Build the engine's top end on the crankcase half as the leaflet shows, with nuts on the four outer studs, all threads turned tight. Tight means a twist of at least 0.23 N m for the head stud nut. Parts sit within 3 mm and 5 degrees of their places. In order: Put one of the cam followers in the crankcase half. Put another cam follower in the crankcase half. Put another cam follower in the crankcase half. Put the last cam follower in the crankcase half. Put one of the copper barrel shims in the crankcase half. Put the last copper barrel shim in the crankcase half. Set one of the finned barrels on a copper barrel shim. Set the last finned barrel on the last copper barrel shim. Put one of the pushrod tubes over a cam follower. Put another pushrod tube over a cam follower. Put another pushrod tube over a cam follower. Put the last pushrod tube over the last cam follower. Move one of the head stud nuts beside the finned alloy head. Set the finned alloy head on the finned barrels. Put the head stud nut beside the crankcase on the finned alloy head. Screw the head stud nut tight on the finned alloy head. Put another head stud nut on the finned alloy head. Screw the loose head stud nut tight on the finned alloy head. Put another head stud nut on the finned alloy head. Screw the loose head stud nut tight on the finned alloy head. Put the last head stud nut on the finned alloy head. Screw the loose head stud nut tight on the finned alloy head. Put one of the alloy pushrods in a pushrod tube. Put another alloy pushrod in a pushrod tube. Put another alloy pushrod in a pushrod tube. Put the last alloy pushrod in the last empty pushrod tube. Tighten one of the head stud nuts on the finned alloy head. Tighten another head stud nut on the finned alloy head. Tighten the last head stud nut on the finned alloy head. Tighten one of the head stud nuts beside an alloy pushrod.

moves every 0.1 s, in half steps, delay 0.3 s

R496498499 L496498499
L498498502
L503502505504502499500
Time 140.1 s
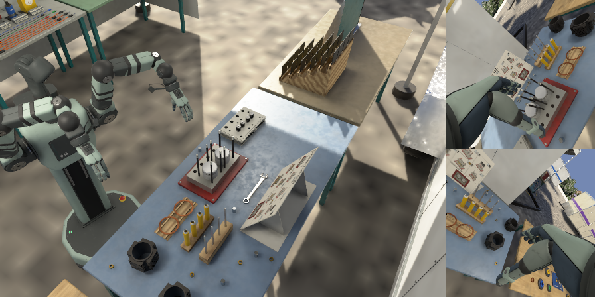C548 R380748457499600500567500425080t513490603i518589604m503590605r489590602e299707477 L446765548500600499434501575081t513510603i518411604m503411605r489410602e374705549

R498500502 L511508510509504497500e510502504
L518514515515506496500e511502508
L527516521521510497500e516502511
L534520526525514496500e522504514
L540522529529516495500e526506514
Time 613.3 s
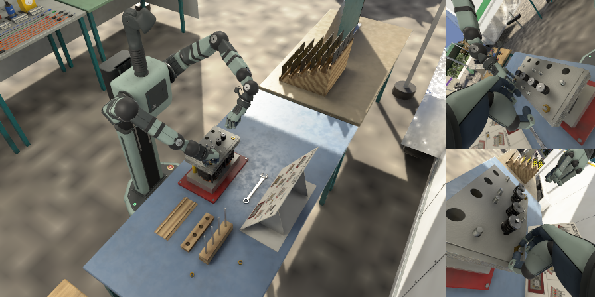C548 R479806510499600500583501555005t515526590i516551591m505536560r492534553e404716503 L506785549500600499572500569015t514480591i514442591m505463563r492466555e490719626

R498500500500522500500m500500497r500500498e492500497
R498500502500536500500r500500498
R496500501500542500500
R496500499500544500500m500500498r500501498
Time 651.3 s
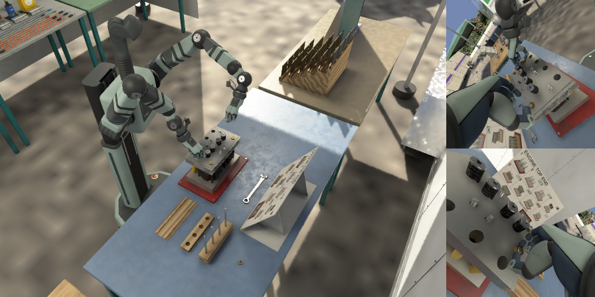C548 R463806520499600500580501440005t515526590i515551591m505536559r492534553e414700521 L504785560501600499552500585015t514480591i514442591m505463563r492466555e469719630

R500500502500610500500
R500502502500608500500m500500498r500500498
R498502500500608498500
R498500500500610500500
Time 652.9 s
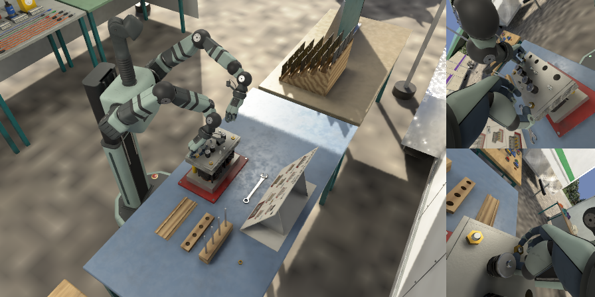C548 R463805520499600500411499455009t514523590i516555591m506536554r492534549e435719531 L504785560501600499552500585015t514480591i514442591m505463563r492466555e469719631

R496498501500394500500m500500505r500500505
R496498501500392500500i498500500m500500505e462460508
R496498497500392500500i499500500m500500504r500500503e464462484
R499500496500392498500
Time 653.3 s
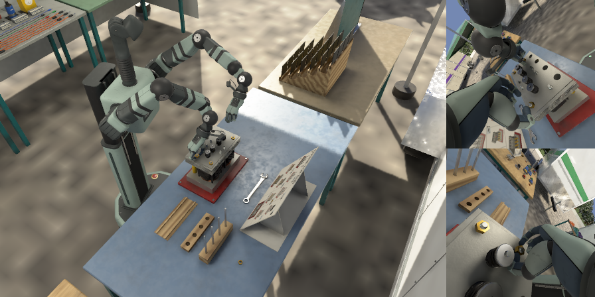C548 R463806520499600500440500420010t514523590i516556591m506536557r492534551e429712536 L504785560501600499552500585015t514480591i514442591m505463563r492466555e469719631

R500500498500392498500
R498498500500392500500
R498496500500392500500e462476425
R498498500502398498500t500501500i500499500
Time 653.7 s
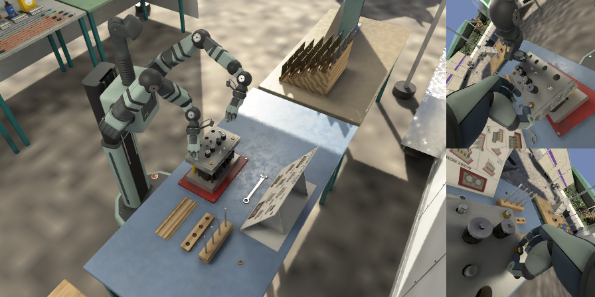C548 R463806520499600500520500402011t514523590i514556591m506536562r492534555e420703532 L504785560501600499552500585015t514480591i514442591m505463563r492466555e469719630

R499498496500438498500t500504500i500495500
hold
R500498502500498500500t501504500i501495500
Rt501500500i500499499
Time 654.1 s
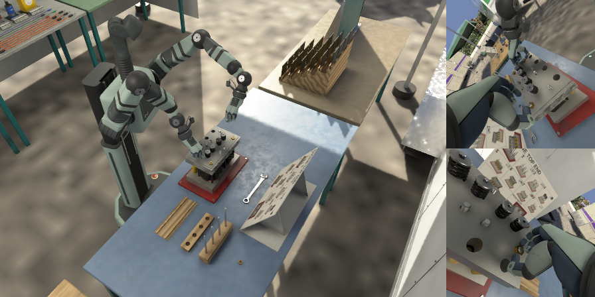C548 R462806520499600500582501443010t514523590i515555591m506536562r492534555e412700516 L503785560501600499552500585015t514480591i514442591m505463563r492466555e469719630

Rt501504498i501496497m500500498r500500499
R498500500t501507497i501493496m500500497r500500497
Rt501508496i502492496
R498500502500508500500t501509496i502491496m500500497
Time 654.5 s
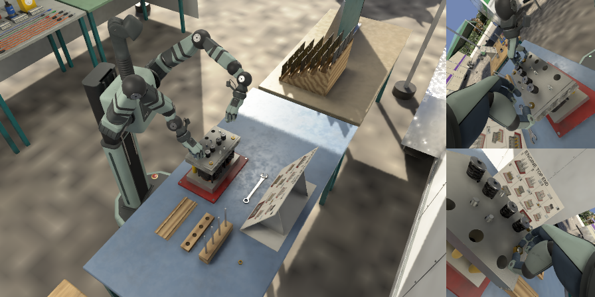C548 R463806520499600500584501446006t514525590i515552592m506536562r492534555e412700515 L504785560501600499552500585015t514480591i514442591m505463563r492466555e469719630

R498500502500546500500m500500497r500500498
R498500502500586500500r500500498
R498500502500606500500m500500497r500500498
R500500502500610500500
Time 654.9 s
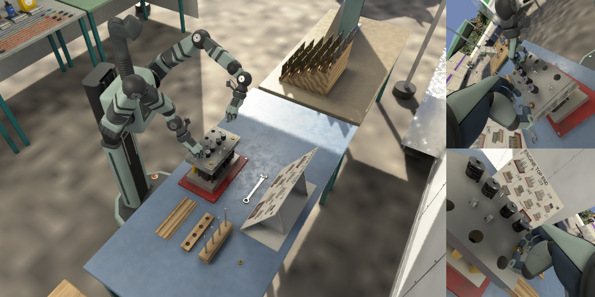C548 R463806520499600500580501440005t515526590i516551591m506536558r492534552e414700520 L503785560501600499552500585015t514480591i514442591m505463563r492466555e469719630

R500502502500610500500m500500497r500500498
R500502500500608500500
R500502500500608500500
R500502500500610500500m500501499r500501499
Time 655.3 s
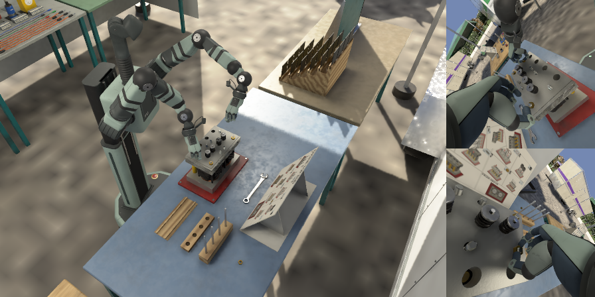C548 R463806520499600500513500401005t514526590i516552591m506536555r492534550e423706534 L504785560501600499552500585015t514480591i514442591m505463563r492466555e469719630

R500500500500610500500
R500502500500600500500t501506498i500493497
R500502500500562500500t500502499i500497499
Rt500499500i501500500m500499501r500499501
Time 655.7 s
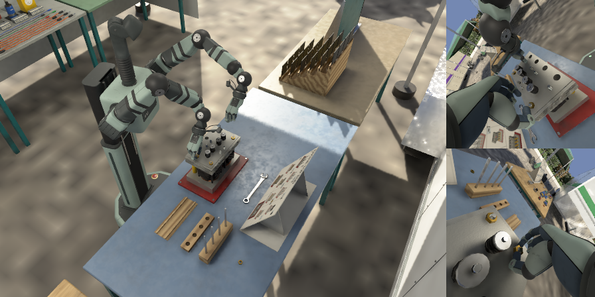C548 R463805520499600500434499425005t514526590i516552592m506537553r492534548e432716533 L504785560501600499552500585015t514480591i514442591m505463563r492466555e469719630

R498500500i501500500
R498500500502500498500t500498500i500501500
Rt500498500
Rt500498500i500501499
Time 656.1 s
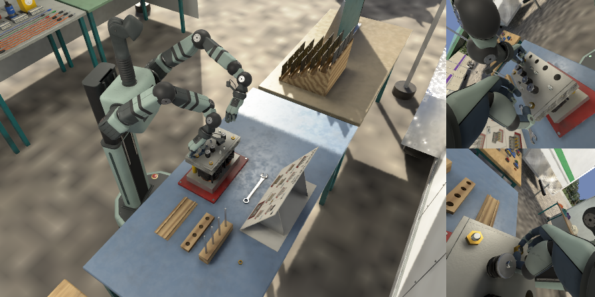C548 R463806520499600500411499454006t514526590i516553592m506537553r492534549e435720531 L504785560501600499552500585015t514480591i514442591m505463563r492466555e469719630

Ri500501499
hold
Ri500501500
hold
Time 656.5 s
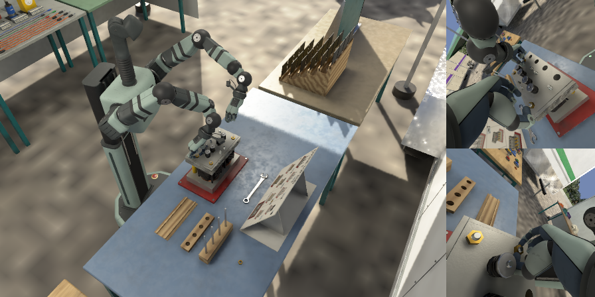C548 R463806521500600501411500455009t514524589i516555591m506536554r492534549e435720530 L504785560501600499552500585015t514480591i514442591m505463563r492466555e469719631

hold
R496500497500454500500m500500502r500500502
R496500497500406500500t500499501i499500500m500500505r500500504
R496496501498392500500m500500505r500500504
R496496501500392498500m500500505r500500504
R496498499500392500500m500501504
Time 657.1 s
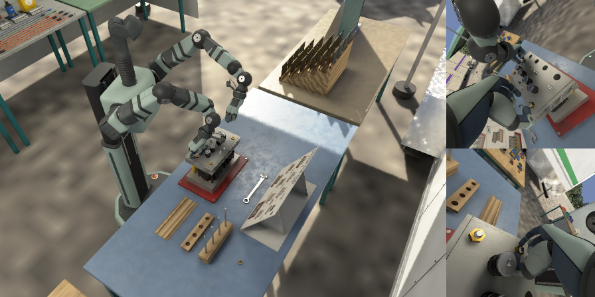C548 R463806520499600501425500434009t514524589i516556591m506536555r492533550e432715533 L504785560501600499552500585015t514480591i514442591m505463563r492466555e469719631

R498500498500392500500
R500500498502392500500r500500501
R498498498502392498500
R496498497500392498500
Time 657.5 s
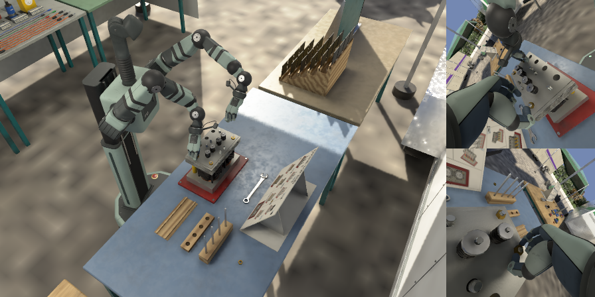C548 R463806520499600500499500400010t514523590i515556591m506536561r492533555e422705534 L503785561501600499552500585015t514480591i514442591m505463563r492466555e469719630

R498498500500400498500t500502500i500499500
R498498500500438498500t500505500i500495500
hold
R500498502500496500500i500495500
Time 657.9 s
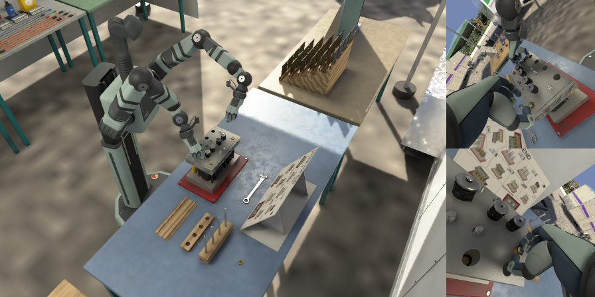C548 R462806520498600500573501432011t514523590i515556591m506537562r492533555e413699521 L504785560501600499552500585015t514480591i514442591m505463563r492466555e469719630

R500498502t500500499i500499499
Rt501503497i501496497m500500499r500501499
Rt502507496i502492496m500500497r500500497
Rt502508496i502492496
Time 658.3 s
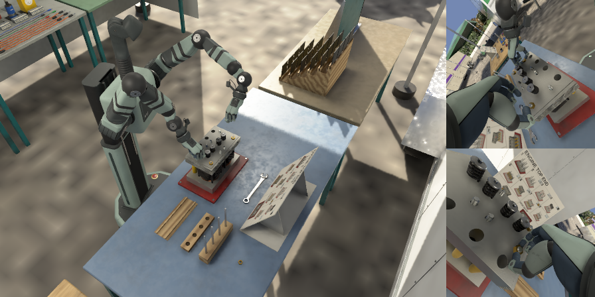C548 R462806520499600500585501447006t514526591i515552592m506537562r492533555e411699517 L504785560501600499552500585015t514480591i514442591m505463563r492466555e469719630

R498498502500508500500t501509497i501491496m500500497r500500498
R500500502500548500500i501491496m500500497r500500498
R500500502500588500500r500500498
R500500502498606500500m500500497r500500498
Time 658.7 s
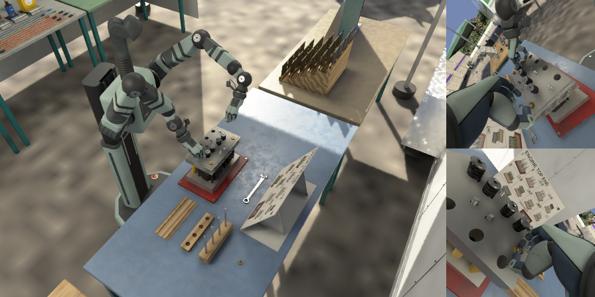C548 R462806520499600500584501446006t515526590i516552591m506537559r492534553e412699518 L504785560501600499552500585015t514480591i514442591m505463563r492466555e469719630

R500500502500610500500e549536545
R500500502500610500500t502509496m500500498r500500498e557546510
R500500500500610500500m500500498
R500502500500610500500
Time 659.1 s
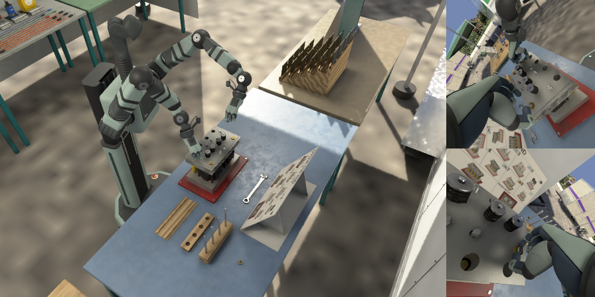C548 R463806520499600500534500406005t514526590i515552592m506537556r492534550e420704533 L503785561501600499552500585015t514480591i514442591m505463563r492466555e469719630

R500502500500610500500m500501498r500501499
R500500500500610500500
R500500500500604500500t501506497i501492496e535544486
R500500500500564500500t500502499i500497499m500499501
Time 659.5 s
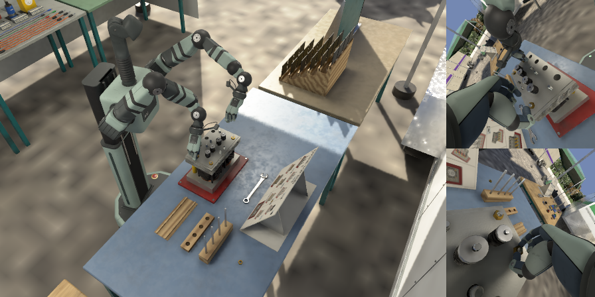C548 R463806520499600500452500412005t514527590i515552592m506537554r492534549e431714533 L503785560501600499552500585015t514480591i514442591m505463563r492466555e469719630

R500500500500522500500t500499500i501500500r500499501
R498500500i500501500
Rt500498500
Rt500498500i500501499
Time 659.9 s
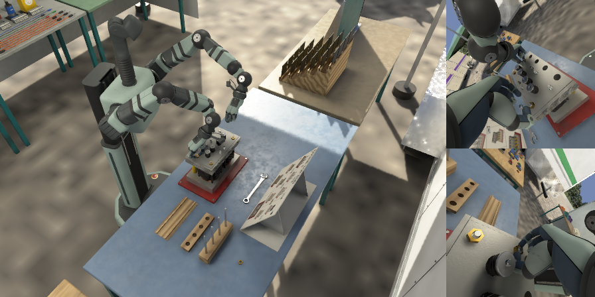C548 R463806520499600500411499454006t514527590i515553592m506537553r492535548e435719531 L504785560501600499552500585015t514480591i514442591m505463563r492466555e469719630

Rt500497500i500502499
Rt500498500
R496500499500492500500t500499500
R496500499500454498500m500500503r500500502
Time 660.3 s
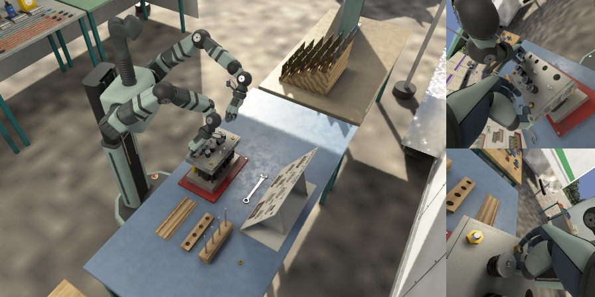C548 R463806521499600500411499455008t514525590i515555592m506537554r492534549e435719530 L504785560501600499552500585015t514480591i514442591m505463563r492466555e469719630

R496500499500412498500m500500505r500500504
R496498499500394500500m500500505r500500504
R496498499500392500500m499500505r500500504
R496498499500392500500m499500504e461460493
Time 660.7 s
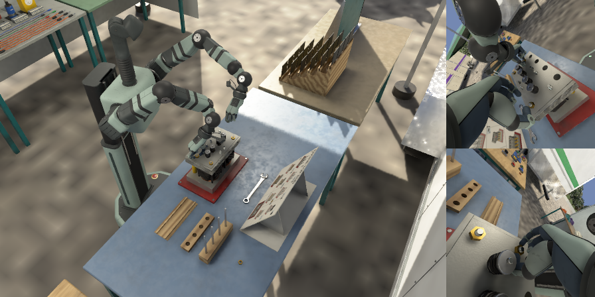C548 R463806520500600501425500434010t514523590i515556591m506537555r492534550e432715533 L504785560501600499552500585015t514480591i514442591m505463563r492466555e469719631

R498498498500392500500t501499501r500500502
R500498498500392498500e461466465
R498498498502392498500m500500501
R498498498502392500500
